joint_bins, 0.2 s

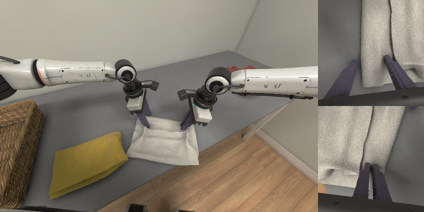R joints 101 33 -111 104 -82 61 -26, 454 -74 802, 5 22 -97, 100 7 7, 8. L joints 94 34 -103 97 -83 68 -25, 481 95 798, 4 -21 -98, -100 -7 -2, 66. Torso joints 265. Base. Head 6 46. Camera 149 8 1235, 69 7 -72, 10 -100 0

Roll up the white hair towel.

128 128 128 128 128 128 128 13 127 128 128 128 128 127 128 131 128 128 128 128 128 128
